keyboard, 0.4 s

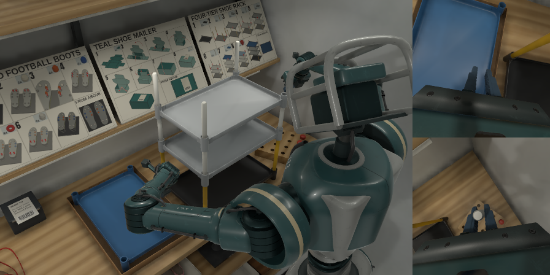R 361 845 1488, -16 87 47, 94 -1 34, 15. L -201 1009 1007, -34 84 42, 77 0 64, 18. Base. Camera 1127, 0 60 80, 100 1 0

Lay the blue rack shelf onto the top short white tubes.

R> r97 x15 L> d18 f7 w24
